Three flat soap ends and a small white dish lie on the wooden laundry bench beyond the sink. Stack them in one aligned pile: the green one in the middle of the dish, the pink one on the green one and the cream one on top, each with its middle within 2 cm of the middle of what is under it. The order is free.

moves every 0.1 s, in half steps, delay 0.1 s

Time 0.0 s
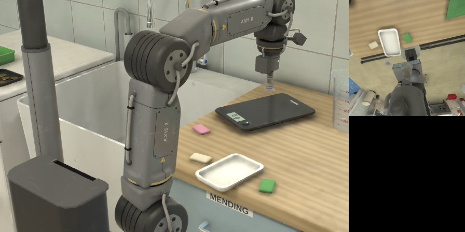C525 R554629568500600500576500435040e492588507

hold
R500506500500496500500
R500516500500488500500
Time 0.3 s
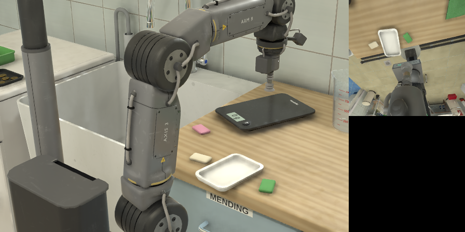C525 R554629568500600500576500436040e492588507

R502534501500482500500
R503556499500478500500
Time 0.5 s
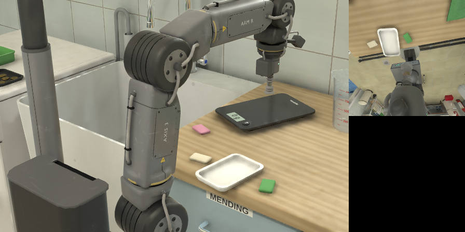C525 R554632568500600500580500440040e492588507

R503574499500474500500
R503586499500474500500
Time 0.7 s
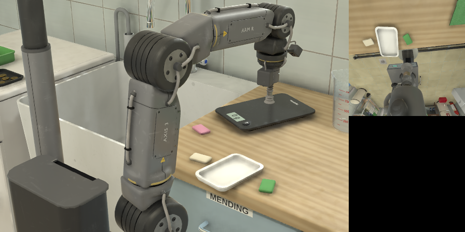C525 R555639568500600500585500447040e492588507

R504592499500474500500
R504594499500474500500
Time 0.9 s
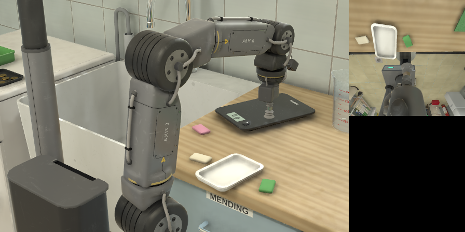C525 R555649568500600500590500456040e493588507

R503594499500474500500
R503592499500474500500
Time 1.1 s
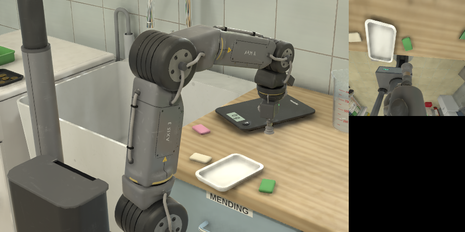C525 R556660568500600500594500466040e495588509

R503586499501474498500
R503578499501474498500
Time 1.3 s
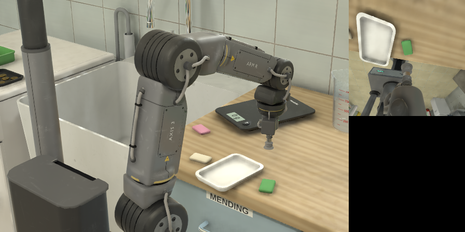C525 R556670568500600500597500475040e497589511

R500558500500476500500
R500536500500482500500
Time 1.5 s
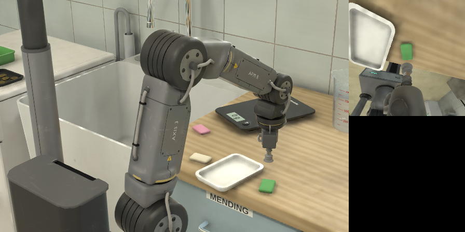C525 R556678568500600500599500485040e500590512

R500518500500488500500
R500506500
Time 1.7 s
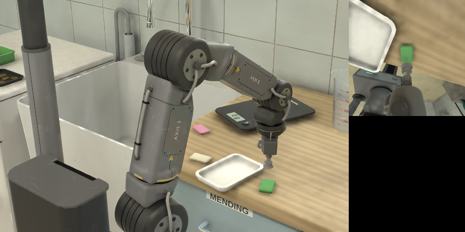C525 R556681568500600500600500491040e501590514

hold
hold
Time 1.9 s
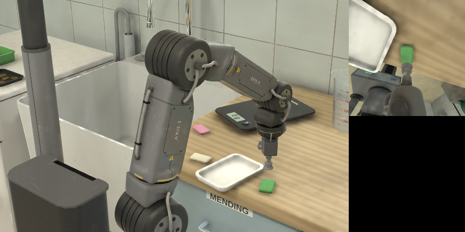C525 R556682568500600500600500493040e502590514

R500502500
R500512500
R500524500
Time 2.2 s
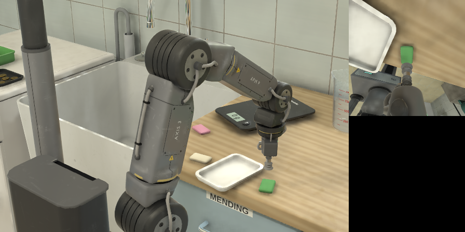C525 R556682568500600500600500492040e502590514

R500536500
R500540500
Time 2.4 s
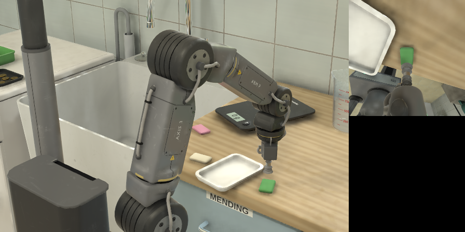C525 R556685568500600500600500492040e503591515

R500536500
R498530499
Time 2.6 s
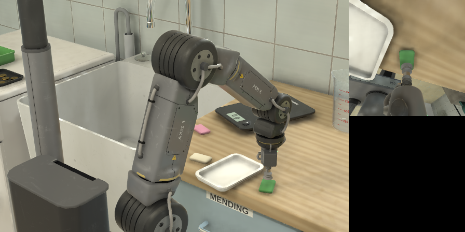C525 R556690568500600500600500492040e505591516

R500520500
R500514500500500500460
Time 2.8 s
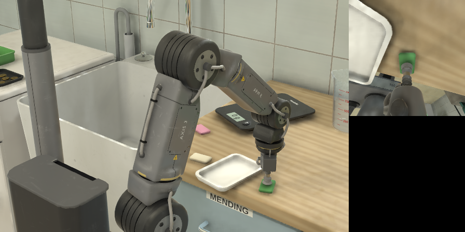C525 R556693568500600500600500492040e506592517

R501510498
R500506500
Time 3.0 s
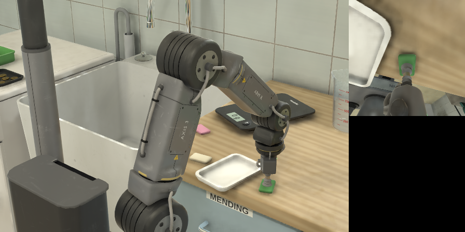C525 R556694568500600500600500492040e507592518

R500504500
hold
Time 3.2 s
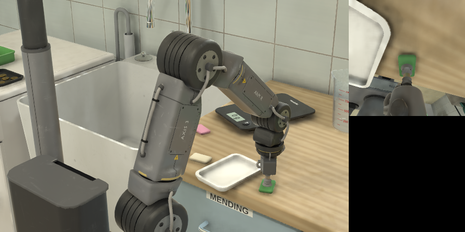C525 R556695568500600500600500492000e507592518

hold
R500490500500502500500
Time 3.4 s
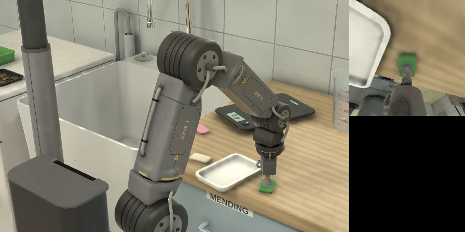C525 R556695568500600500600500492000e507592518

R497478503500506500500
R483462513500518500500
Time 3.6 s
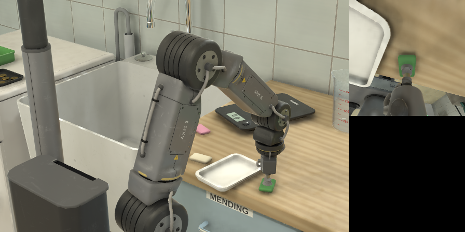C525 R556693568500600500600500491000e507592518

R465452526500532500500
R445460542500536500500
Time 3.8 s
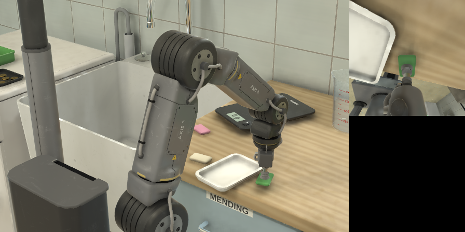C525 R553689570500600500598500482000e504591517

R429478551500536500500
R428492553500536500500
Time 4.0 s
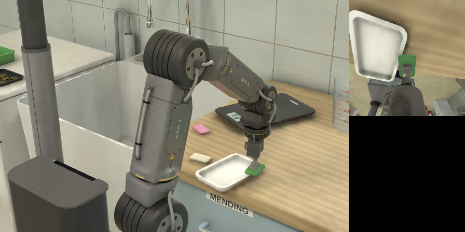C525 R546685575500600500595500469000e501590516

R437500546502536501500
R456504533502530501500
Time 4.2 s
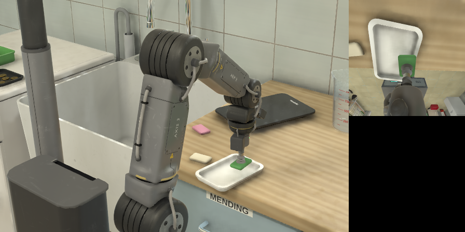C525 R539684580501600500590499456000e499590516

R474504519499524502500
R488502509499514502500
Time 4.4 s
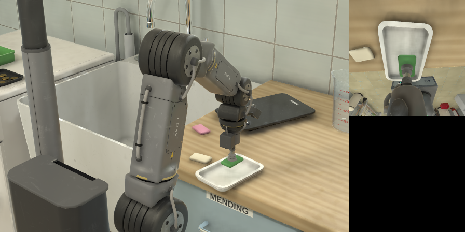C525 R534685583500600500584500446000e498590517

hold
hold
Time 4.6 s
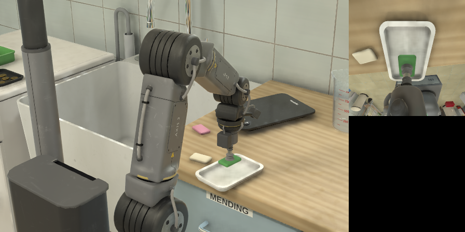C525 R533685584500600500582500443000e498590518

hold
R501512498
R501524498
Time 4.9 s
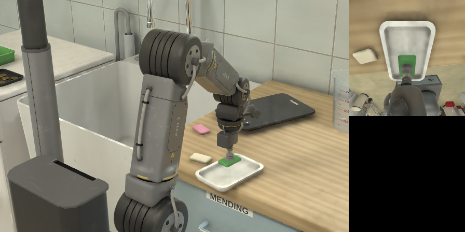C525 R533685584500600500582500443000e498590518

R500532500
R500532500
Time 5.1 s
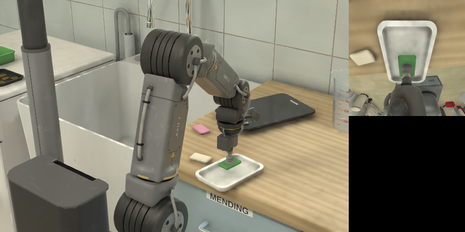C525 R534687584500600500582500443000e499591519

R500524500
R500516500
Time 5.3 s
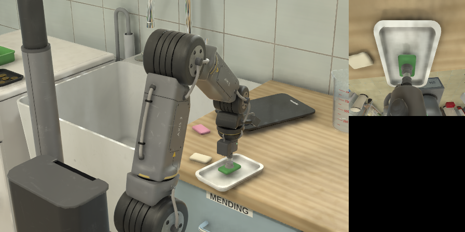C525 R533691584500600500582500443000e500591521

R501510498
R501506498500500500530
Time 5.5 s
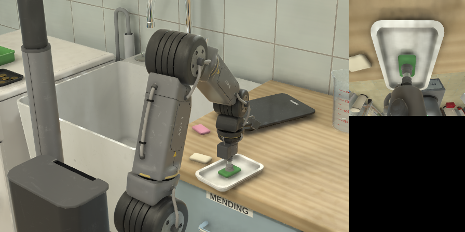C525 R533693584500600500582500443000e501592522

R500504500
hold
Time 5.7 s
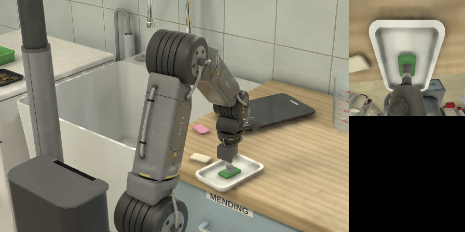C525 R533693584500600500582500443000e501592522

hold
hold
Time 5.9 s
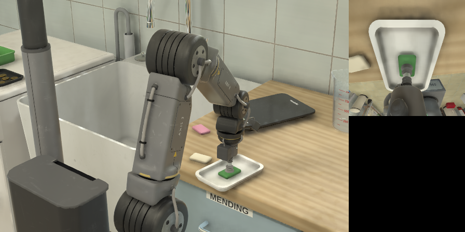C525 R533693584500600500582500443040e501592522

hold
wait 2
R499492502500498500500
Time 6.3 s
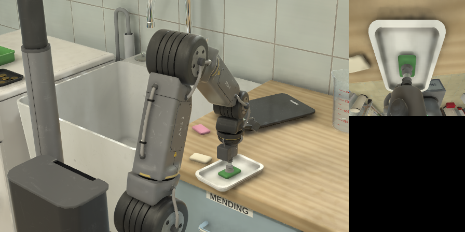C525 R533694584500600500582500443040e501592522

R498478506500492500500
R495464521500480500500
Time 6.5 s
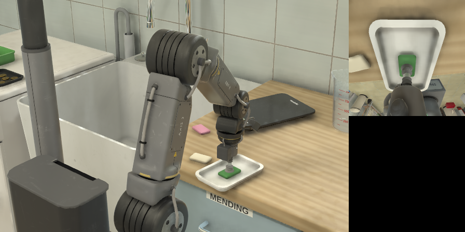C525 R533693584500600500583500444040e501592522

R492456542500468500500
R486460565500462500500
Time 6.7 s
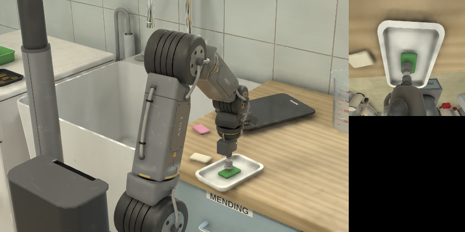C525 R533689586500600500586500450040e500591521

R482472581500462500500
R479482590500462500500
